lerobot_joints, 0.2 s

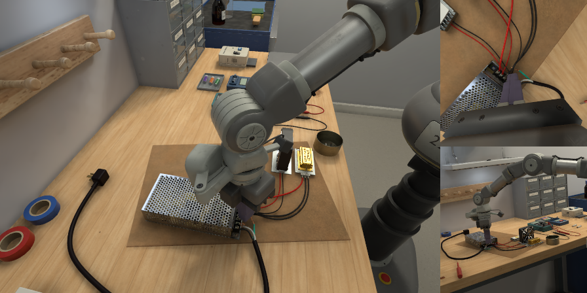R joints 14 74 0 49 3 62 -27, 657 -147 941, -7 8 -99, -19 98 9, 0. Torso joints 266. Camera 835 38 1360, -39 -61 -69, -84 55 -1
{"j1.pos": 14.4, "j2.pos": 74.0, "j3.pos": 0.2, "j4.pos": 49.2, "j5.pos": 3.4, "j6.pos": 61.7, "j7.pos": -27.4, "grip.pos": 0, "t1.pos": 265.8}

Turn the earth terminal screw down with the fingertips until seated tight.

{"j1.pos": 15.6, "j2.pos": 75.5, "j3.pos": 4.2, "j4.pos": 46.0, "j5.pos": -4.1, "j6.pos": 64.7, "j7.pos": -53.9, "grip.pos": 0, "t1.pos": 265.8}
